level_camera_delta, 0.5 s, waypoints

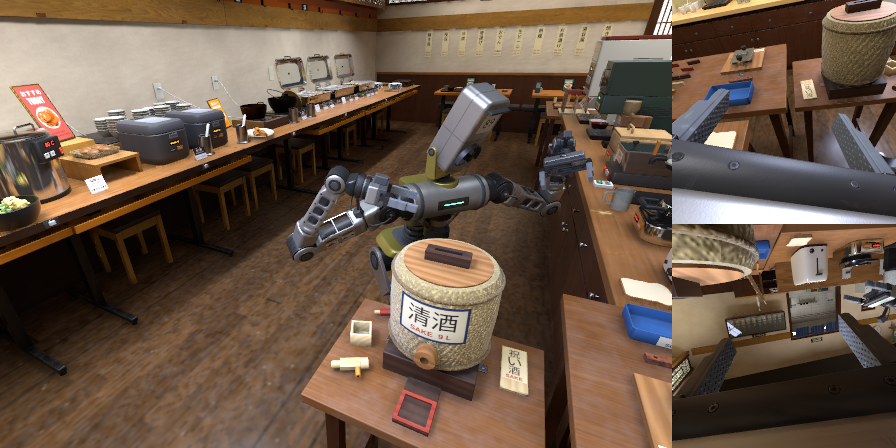R 193 374 865, 95 23 -22, 20 11 97, 110. L 688 389 1019, -38 30 -88, -80 37 47, 110. Base. Camera 1446, -1 45 89, 100 3 0

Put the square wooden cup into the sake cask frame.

R411598464507500519481 L499500500 B500500500
